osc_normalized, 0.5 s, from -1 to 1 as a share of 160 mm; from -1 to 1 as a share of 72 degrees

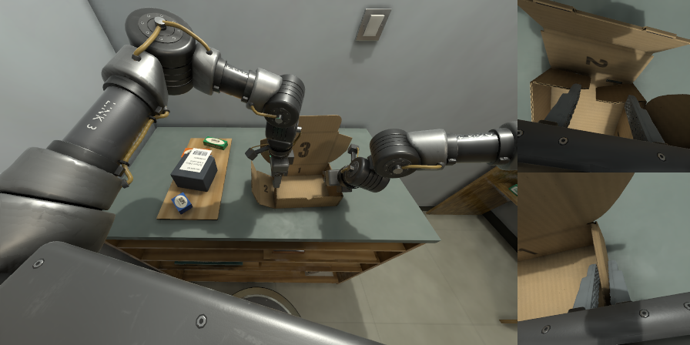R 570 -138 36, 55 17 -81, 29 -96 0, 14. L 508 55 71, 5 1 -100, 96 28 6, 61. Base. Head 14 49. Camera 123 18 531, 63 16 -76, 25 -97 0

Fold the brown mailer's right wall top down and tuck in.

[0.006, -0.012, 0.001, 0.000, 0.003, 0.000, 1.00, 0.000, 0.000, 0.000, 0.000, 0.000, 0.000, -0.14, 0.000, 0.000, 0.000, 0.000, 0.000]
